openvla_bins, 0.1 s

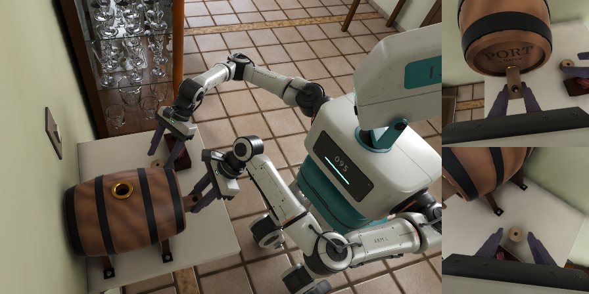R -202 39 1088, -44 81 40, -75 -57 34, 68. L -78 163 955, -57 62 55, -30 -77 56, 33. Base. Camera 964, 10 -61 -79

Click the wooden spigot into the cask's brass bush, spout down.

128 128 128 128 128 128 136 128 128 128 128 128 128 0 128 128 128
